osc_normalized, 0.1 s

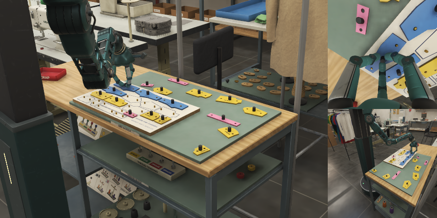R 488 369 47, 6 2 -100, -96 -28 -7, 15, tips 0 -15 152, 13 8 152, -15 9 152. Base. Camera -480 -1097 725, 56 71 -42, 77 -64 -5

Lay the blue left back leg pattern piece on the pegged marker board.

[-0.001, -0.001, 0.004, 0.000, 0.000, 0.000, 0.76, 0.000, 0.000, 0.000, 0.000, 0.000, 0.000, -0.006, 0.004, 0.001, 0.000, 0.000, 0.000]
